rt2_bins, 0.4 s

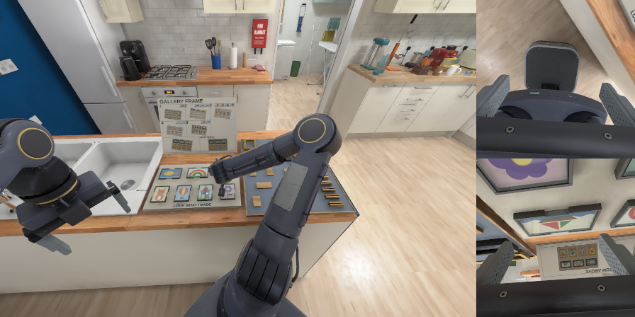R 436 -461 65, 49 -54 -68, 75 66 2, 104. L 378 -6 281, 0 0 -100, 0 -100 0, 110. Base. Head -50 42. Camera 26 -65 645, 48 -57 -67, -77 -64 0

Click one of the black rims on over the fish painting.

0 103 70 140 191 126 68 44 128 128 128 128 128 128 0 128 128 128 128 128
